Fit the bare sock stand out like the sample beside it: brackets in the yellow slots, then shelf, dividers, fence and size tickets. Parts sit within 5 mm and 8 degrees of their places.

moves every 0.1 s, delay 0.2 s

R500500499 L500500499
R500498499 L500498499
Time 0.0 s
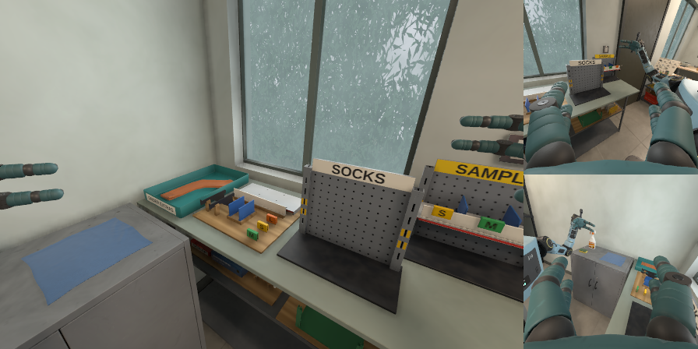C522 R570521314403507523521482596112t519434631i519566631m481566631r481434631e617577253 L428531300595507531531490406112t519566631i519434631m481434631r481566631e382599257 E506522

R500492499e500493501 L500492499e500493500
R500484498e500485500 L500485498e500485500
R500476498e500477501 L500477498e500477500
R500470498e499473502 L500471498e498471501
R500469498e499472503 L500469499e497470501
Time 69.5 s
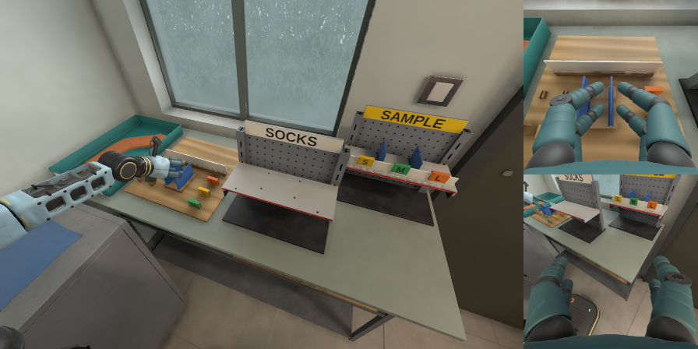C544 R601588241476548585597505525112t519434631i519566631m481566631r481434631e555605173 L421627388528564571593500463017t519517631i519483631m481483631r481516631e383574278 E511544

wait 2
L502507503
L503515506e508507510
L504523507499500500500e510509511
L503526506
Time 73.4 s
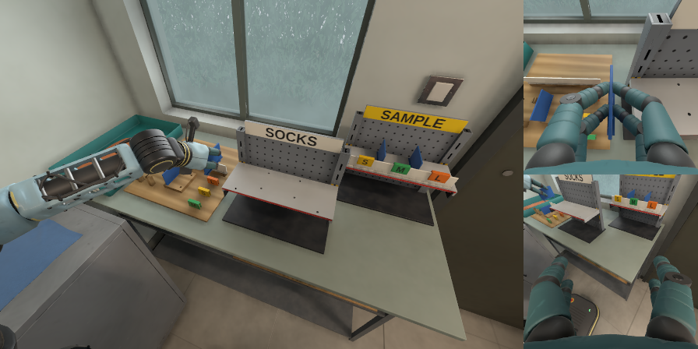C544 R601588241476548585597505525112t519434631i519566631m481566631r481434631e555605173 L463599368527564572593501465000t519507630i519494631m481494631r481508630e388573285 E511544

L562487475
L563492476
L563497477
L563500478e556510526
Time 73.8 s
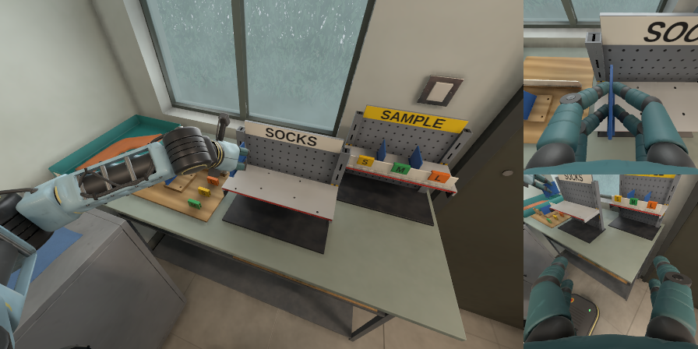C544 R601589241476548585597505525112t519434631i519566631m481566631r481434631e555605173 L484594359526564572594501466000t519507630i519494631m481494631r481508630e402577297 E511544

L563504479e558507522
L561506481e558506517
L553515488501500500500e551508510
L543523495e541510504
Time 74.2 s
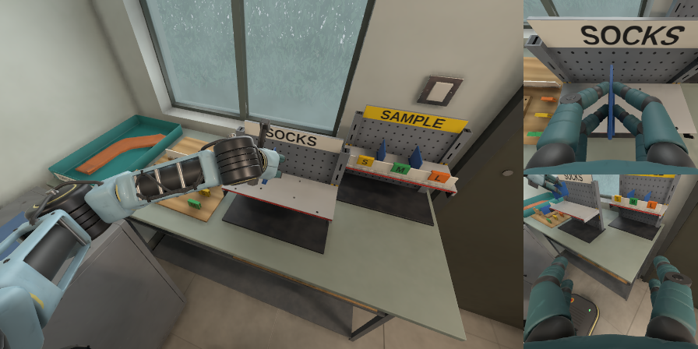C544 R601588241476548585597505525112t519434631i519566631m481566631r481434631e555605173 L506594352526564572594501466000t519507630i519494631m481494631r481508630e422580305 E511544

L528527502e527515497
L515524506500500499500e516519493
L505516506
L500508503
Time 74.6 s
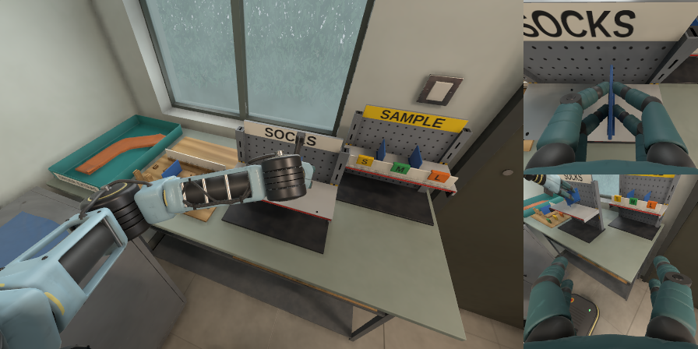C544 R601589241476548585597505525112t519434631i519566631m481566631r481434631e554605173 L521601351525564573594502466000t519507630i519494631m481494631r481508630e433585305 E511544

hold
hold
hold
hold
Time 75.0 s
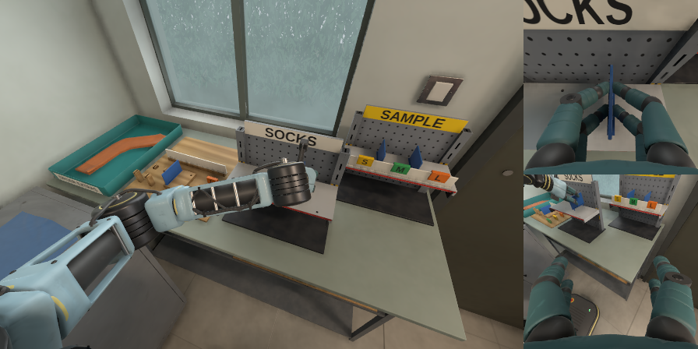C544 R601589241476548585597505525112t519434631i519566631m481566631r481434631e555605173 L522605352525564573594501466000t519507630i519494631m481494631r481508630e434587304 E511544

hold
L497499499
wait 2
L498500499
hold
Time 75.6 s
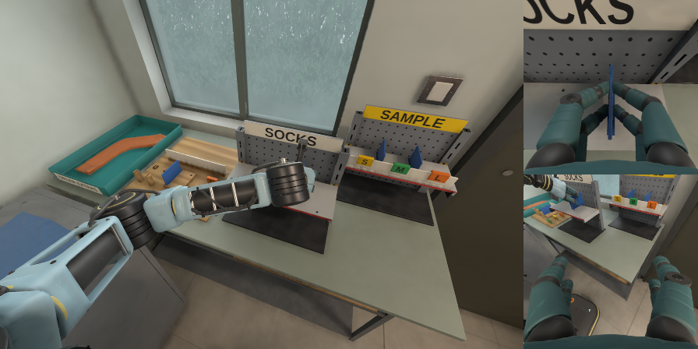C544 R601588241476548585597505525112t519434631i519566631m481566631r481434631e555605173 L521605352526564573594501466000t519507630i519494631m481494631r481508630e433587304 E511544

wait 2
L499501500500499501500
L498503501501499501500
L498505501501499501500
L499506500
L499506499
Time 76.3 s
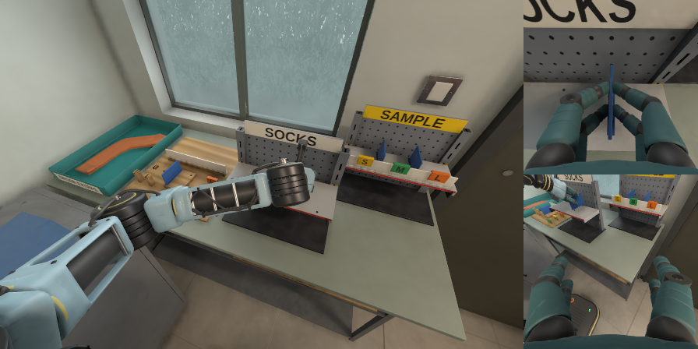C544 R601589241476548585597505525112t519434631i519566631m481566631r481434631e555605173 L521605353524564573594502467000t519507630i519494631m481494631r481508630e433587304 E511544

L499506499
L499506499
L499506499
L499504499
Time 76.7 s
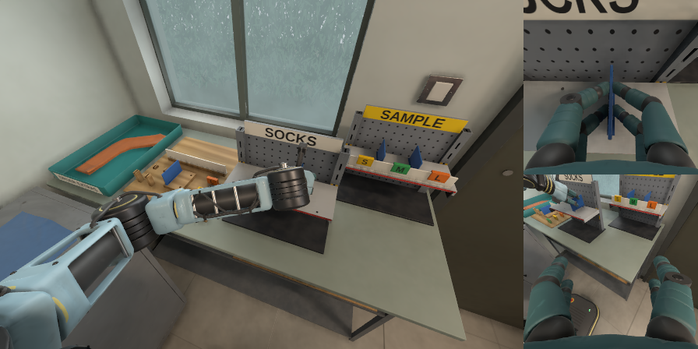C544 R601589241476548585597505525112t519434631i519566631m481566631r481434631e555605173 L521608353524563574594502467000t519507630i519494631m481494631r481508630e433588304 E511544

hold
Lt500480489i500533476r500470479
hold
hold
Lt500488494i500520489m500519489r500482490
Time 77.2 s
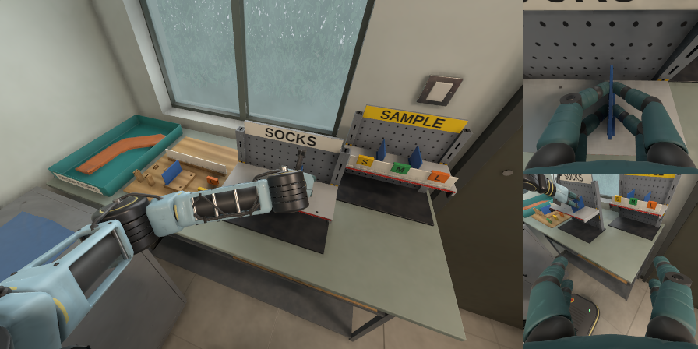C544 R601589241476548585597505525112t519434631i519566631m481566631r481434631e555605173 L521609353524563574594502467000t519508631i519493632m481493631r481508631e433589303 E511544

Lt500499499i500502499m500502499r500498499
Lt500502500i500498500m500498500r500502500
Lt500503500i500496500m500496500r500504500
Lt500508500i500490500m500491500r500508500
Lt500509500i500490499m500491499r500508500
Lt500505500i500494499m500494499r500504500
Lt500501500
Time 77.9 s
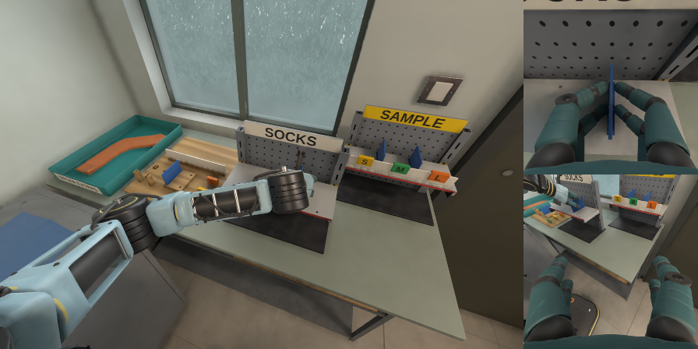C544 R601589241476548585597505525112t519434631i519566631m481566631r481434631e555605173 L521609353524563574594502467015t519516631i519485632m481486631r481515631e433589303 E511544

L498496498
L497487495i500501500
L495476490
L494465486e500488506
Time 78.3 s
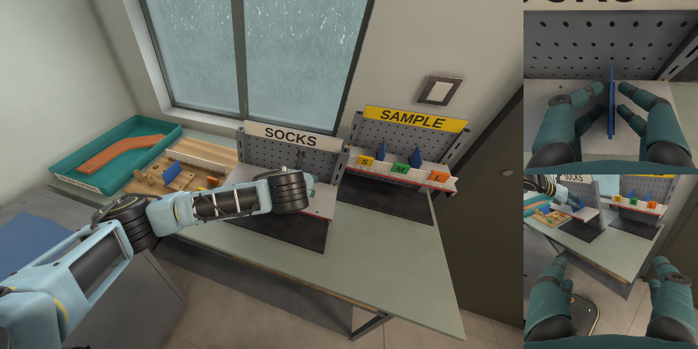C544 R601589241476548585597505525112t519434631i519566631m481566631r481434631e555605173 L521608352524563574594502467018t519517631i519483631m481483631r481517631e433589303 E511544

L485462488e492486506
L469467498e476487503
L452477509e459490497
L441487517e448492490
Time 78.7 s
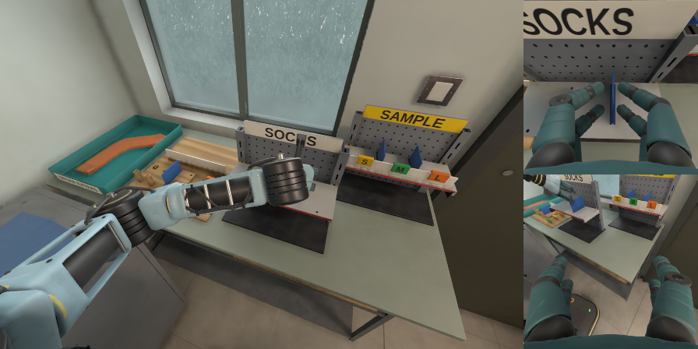C544 R601589241476547585597505525112t519434631i519566631m481566631r481434631e554605173 L516596349524563574594502467017t519517631i519484631m481483630r481517631e430585305 E511544

L437495522499501500500e444493484
L437502523e444493479
L438506524e446493475
L439510523e449491472
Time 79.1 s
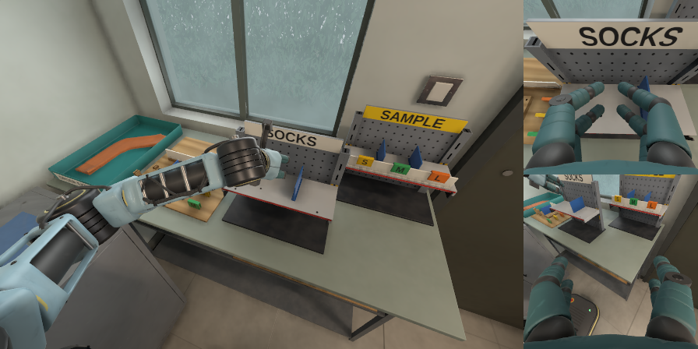C544 R601589241476547585597505525112t519434631i519566631m481566631r481434631e555605173 L496594356525564573594502466017t519517631i519484631m481483630r481517631e412582300 E511544

L439512523500500500500e453489470
L439514523e457487469
L440515523e462486470
L440517523500501499500e468485471
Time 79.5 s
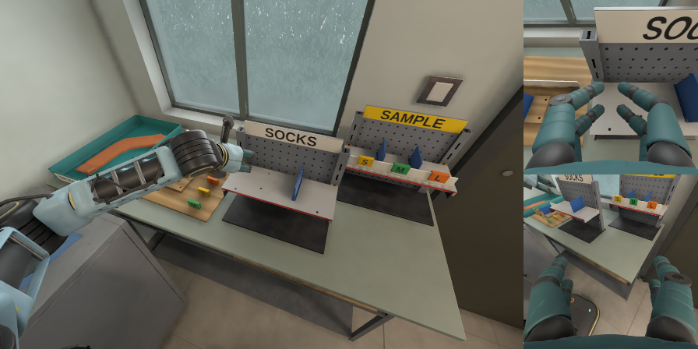C544 R601589241476547585597505525112t519434631i519566631m481566631r481434631e555605173 L475598364525564572594502466017t519517631i519484631m481483630r481517631e395579290 E511544

L441518523e473485473
L441518523e478485476
L441519523
L441520523500500500500
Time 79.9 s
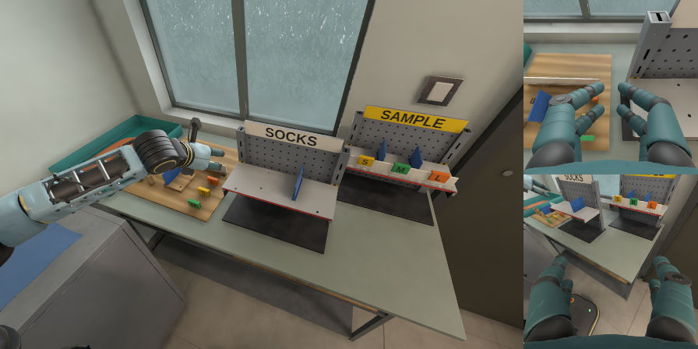C544 R601588241476548585597505525112t519434631i519566631m481566631r481434631e555605173 L454604372527564572594501465017t519517631i519484631m481483630r481517631e384573280 E511544

L441520523
L442520523500500500500
L442520523
L442521523500501500500
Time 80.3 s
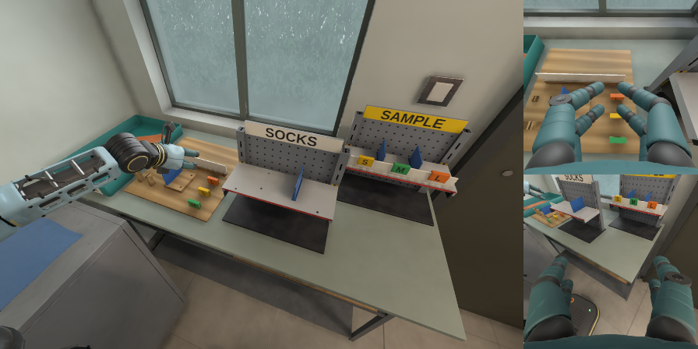C544 R601589241476548585597505525112t519434631i519566631m481566631r481434631e555605173 L434611381527564572593500464017t519517631i519484631m481483630r481517631e381570275 E511544

L445522522
L451525522
L461527519
L476526515
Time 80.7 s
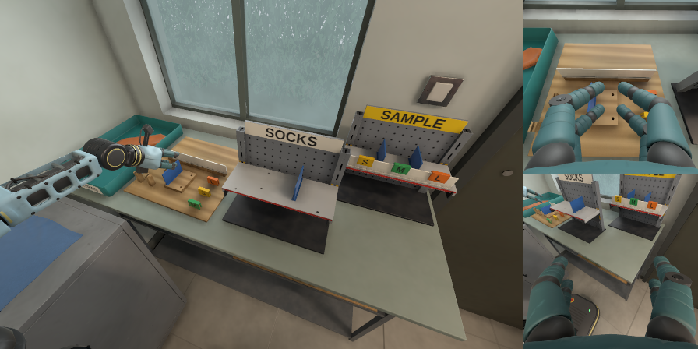C544 R601588241476548585597505525112t519434631i519566631m481566631r481434631e555605173 L414619389529564571593499463017t519517631i519484631m481483630r481517631e382572276 E511544

L489521509
hold
hold
hold
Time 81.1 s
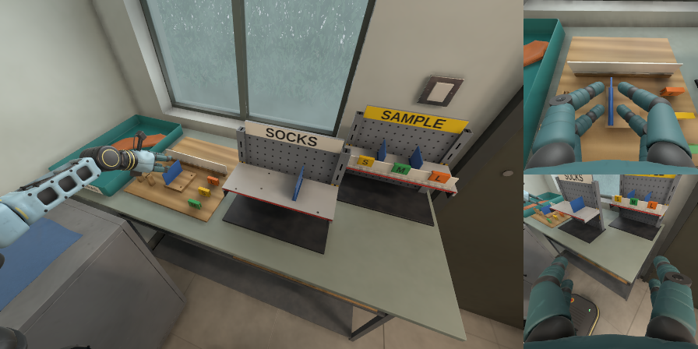C544 R601588241476548585597505525112t519434631i519566631m481566631r481434631e555605172 L408627393529564571593500463017t519517631i519484631m481483630r481517631e385577279 E511544

hold
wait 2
L502499499
L503499499
hold
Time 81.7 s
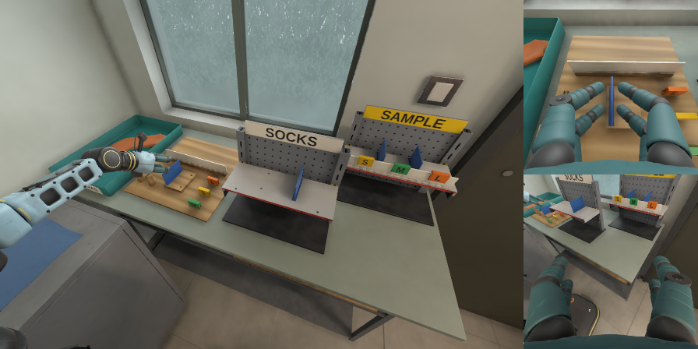C544 R601588241476548585597505525112t519434631i519566631m481566631r481434631e555605173 L408627393528564571593500463017t519517631i519484631m481483630r481517631e385577279 E511544

hold
hold
L503507503500500501500
L504515507
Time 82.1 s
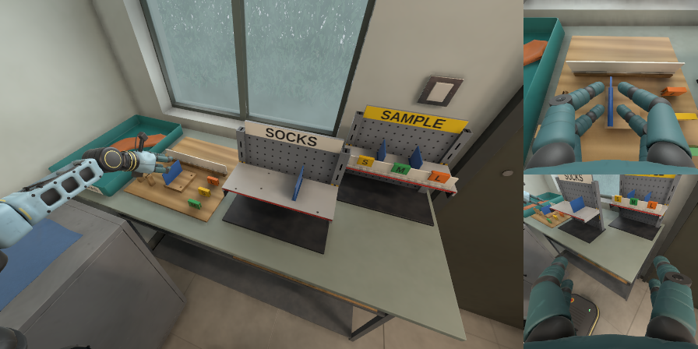C544 R601589241476548585597505525112t519434631i519566631m481566631r481434631e555605173 L409627393528564571593500463017t519517631i519484631m481483630r481517631e385577279 E511544

L505524507501500502500
L504527505e510509508
L502526502e509509506
L500521501
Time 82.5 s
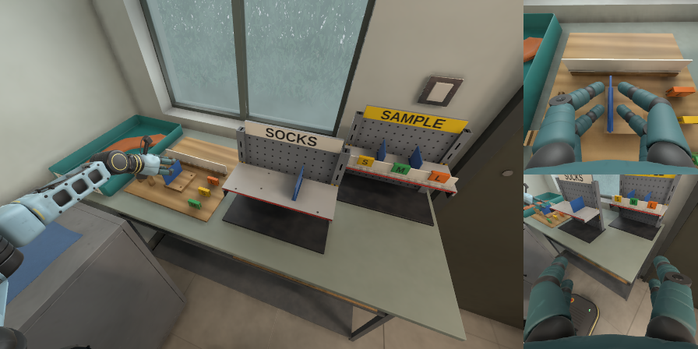C544 R601588241476548585597505525112t519434631i519566631m481566631r481434631e555605173 L410634395527564571593502463017t519517631i519484631m481483630r481517631e388580282 E511544

L500514499
hold
hold
hold
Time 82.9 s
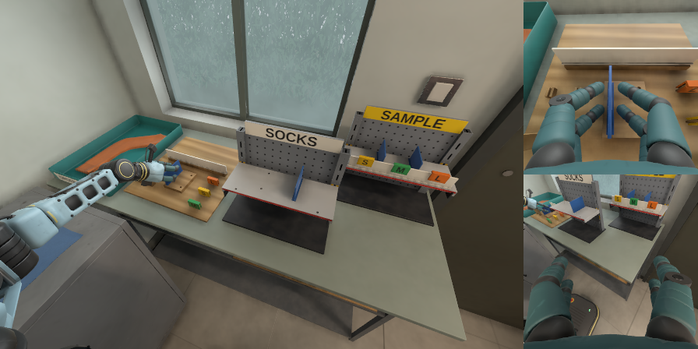C544 R601589241476548585597505525112t519434631i519566631m481566631r481434631e555605173 L410640396527564572593502463017t519517631i519484631m481483630r481517631e390583283 E511544

Lt500496500i500504500m500504500r500496500
hold
Lt500496500i500504500r500496500
Lt500496500i500504500m500504500r500496500
Lt500496500i500504500r500496500
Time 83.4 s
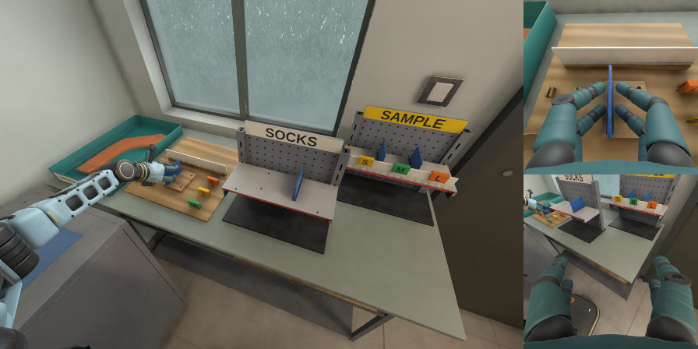C544 R601589241476548585597505525112t519434631i519566631m481566631r481434631e555605173 L410640396527564572593502463010t519513631i519487631m481486630r481513631e390583283 E511544

Lt500496500i500504500m500504500r500496500
Lt500496500i500504500m500504500r500496500
Lt500496500i500505500r500496500
Lt499500500i500501500m500499500r500499500
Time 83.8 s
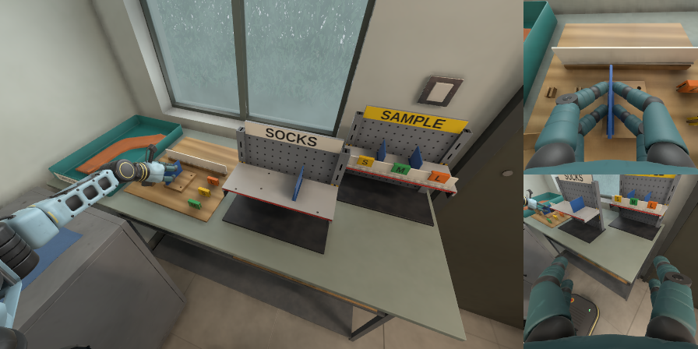C544 R601589241476548585597505525112t519434631i519566631m481566631r481434631e555605173 L410640396527564572593502463002t519509631i519491631m481490631r481509631e390583283 E511544

Lt500492496i500513493m500512494r500488494
Lt500484491i500525485m500524486r500476486
Lt500479487i500532478m500531480r500469479
L500497499
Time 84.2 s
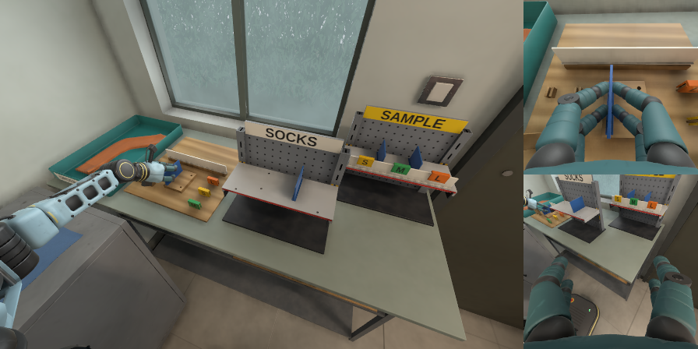C544 R601589241476548585597505525112t519434631i519566631m481566631r481434631e555605173 L410640396527564572593502463000t519507630i519493631m481492630r481507630e390583283 E511544

L501489499
L502479498
L510467494
L518460488
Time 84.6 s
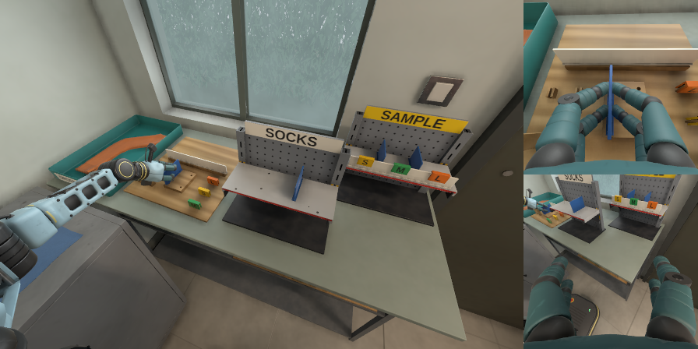C544 R601589241476548585597505525112t519434631i519566631m481566631r481434631e555605173 L410638395527564572593502463000t518506630i519493630m481492630r481506630e389581283 E511544

L532459481
L541463475
L548467471500499499500
L551469470
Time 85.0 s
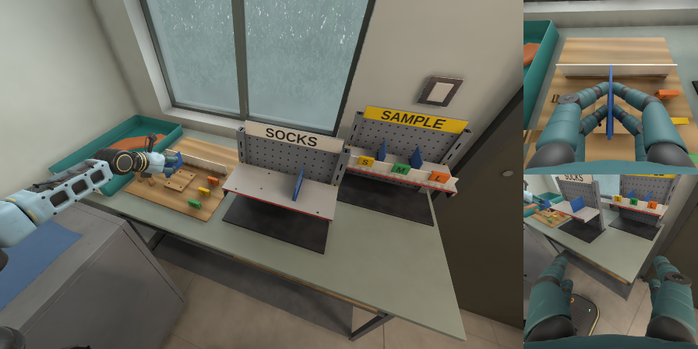C544 R601589241476548585597505525112t519434631i519566631m481566631r481434631e555605173 L419624391526564572593502464000t518506630i519493630m481492630r481506630e384575279 E511544

L552470469
L553470469
L553471469
L553470470
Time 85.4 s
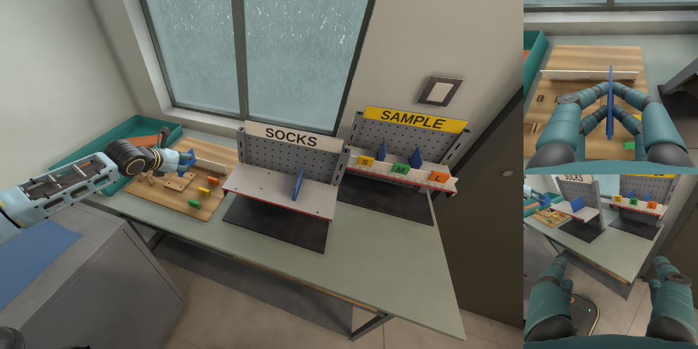C544 R601589241476548585597505525112t519434631i519566631m481566631r481434631e555605173 L436614380526564572594502465000t518506630i519493630m481492630r481506630e381572276 E511544

L553472470500500500500e508503512
L554472471
L555474472500499499500
L556476473
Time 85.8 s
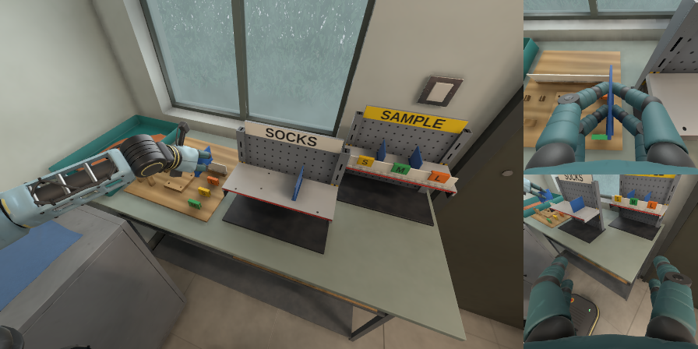C544 R601588241476548585597505525112t519434631i519566631m481566631r481434631e555605173 L455604370526564573594502465000t518506630i519493630m481492630r481506630e384573280 E511544

L558479475
L560483477e539515533
L561489481e544514533
L560496486e548514531
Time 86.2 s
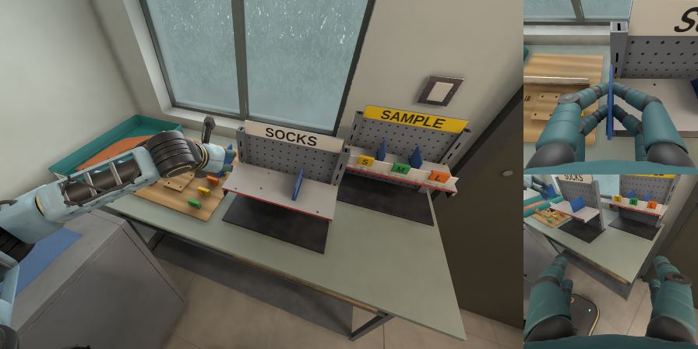C544 R601588241476548585597505525112t519434631i519566631m481566631r481434631e555605173 L475596362526564573594501466000t518506630i519493630m481492630r481506630e394578290 E511544

L554508493e545515524
L545519500501500499500e539515516
L530524505
L516523507
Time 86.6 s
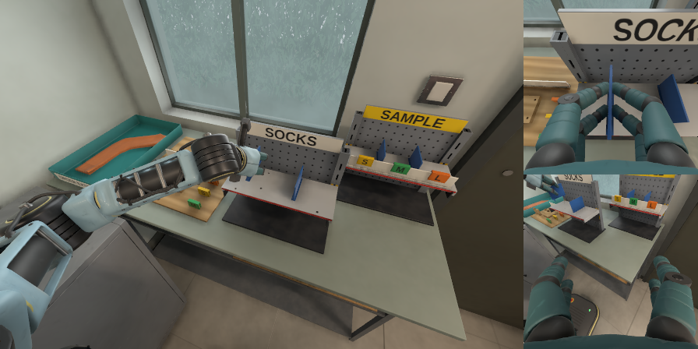C544 R601588241476548585597505525112t519434631i519566631m481566631r481434631e555605173 L494598359525564573594501466000t518506630i519493630m481492630r481506630e409583299 E511544

L505515505
L500507502500500500500
hold
Lt500481489
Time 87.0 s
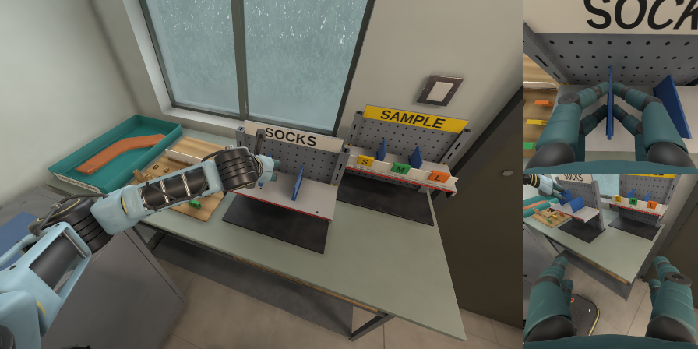C544 R601588241476548585597505525112t519434631i519566631m481566631r481434631e555605173 L498604361526563573594501466000t518506630i519493630m481492630r481506630e413586299 E511544

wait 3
L498500499
hold
L498500499
hold
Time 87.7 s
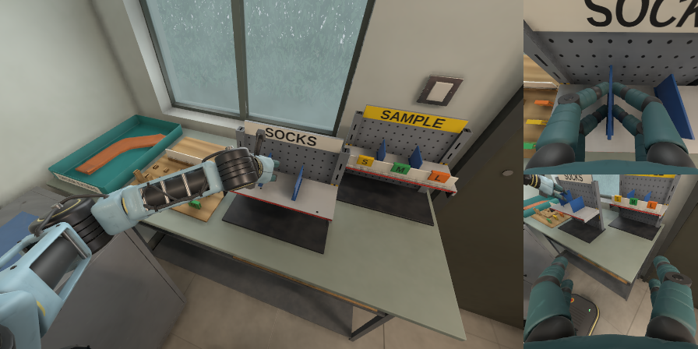C544 R601588241476548585597505525112t519434631i519566631m481566631r481434631e555605173 L498604361525563573594501466000t518506630i519493630m481493630r481506630e413586299 E511544

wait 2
L499500499
L499502499500499500500
L499504499
L499505499
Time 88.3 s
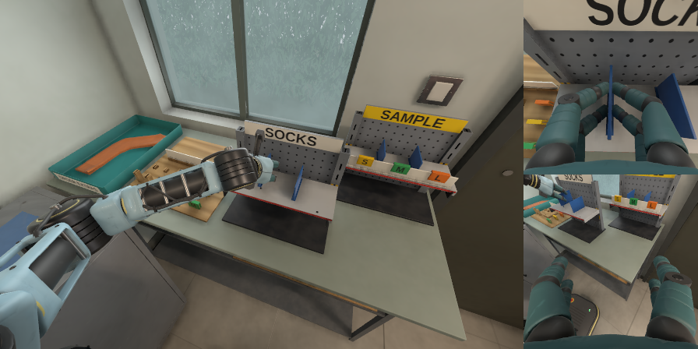C544 R601588241476548585597505525112t519434631i519566631m481566631r481434631e555605173 L498605361525563573594501467000t518506630i519493630m481493630r481506630e413586299 E511544

L499505499
L499505499
L500505499
L500505499
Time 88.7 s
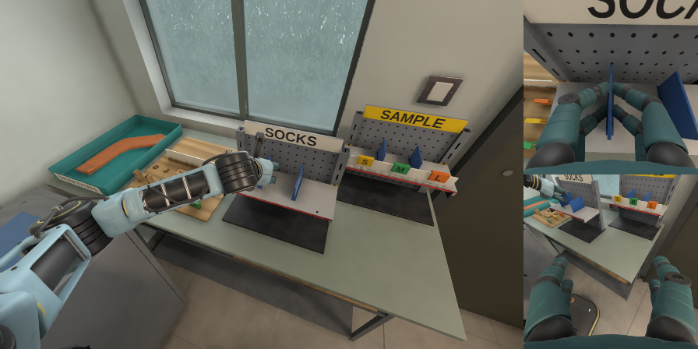C544 R601588241476548585597505525112t519434631i519566631m481566631r481434631e555605173 L498607361525563573594501467000t518506630i519493630m481493630r481506630e413587299 E511544

L500505499
L499505499
L499504499
hold
